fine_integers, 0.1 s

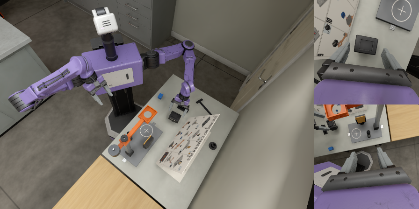R 308 -96 384, 39 25 -89, 53 -85 0, 60. L 389 329 105, 31 -35 -89, -74 -67 0, 94. Base. Camera 812 -30 1166, -43 20 -88, 34 94 5
30804,-9592,38407,-28144,-8107,-6847,6040,38935,32873,10481,26261,-11685,6471,9400,0,0,0

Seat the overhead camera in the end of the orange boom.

30847,-9612,38393,-28143,-8106,-6842,6040,39829,31854,7967,26234,-11686,6505,9400,-5,0,1
